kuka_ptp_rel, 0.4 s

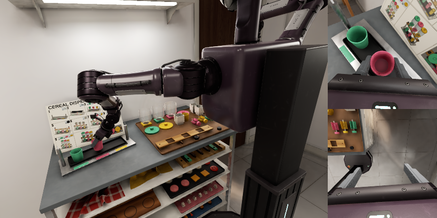R joints 7 144 -8 103 -77 52 98, 361 -468 1210, 0 0 -100, 7 -100 0, 110. L joints 95 65 -124 88 -51 -36 -15, 548 526 877, 37 53 -76, 82 -58 0, 56. Torso joints 746. Base. Camera -351 521 1355, 84 -40 -36, -46 -88 -8

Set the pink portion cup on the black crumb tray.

L: PTP_REL {A1 -0.99, A2 -0.87, A3 -0.02, A4 -1.38, A5 0.65, A6 0.82, A7 -0.20}
L: GRIP(50.7)
